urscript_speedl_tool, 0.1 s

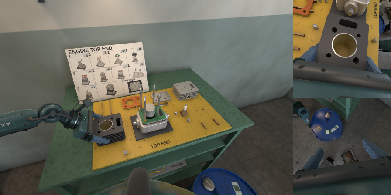R 693 327 220, -24 96 13, 46 0 89, 110. L -179 461 316, 64 75 20, 30 0 -96, 102. Base. Head -3 41. Camera 510, 0 66 75, 100 0 0

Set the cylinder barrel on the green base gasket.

speedl(in_tool([0.000, 0.000, 0.000, 0.00, 0.00, 0.00]), a=5) # right
rq_move(0) # right
speedl(in_tool([0.023, 0.003, -0.031, 0.00, 0.00, 0.00]), a=5) # left
rq_move(42) # left
set_base([0.000, 0.000, 0.00])
set_head([0.00, 0.00])
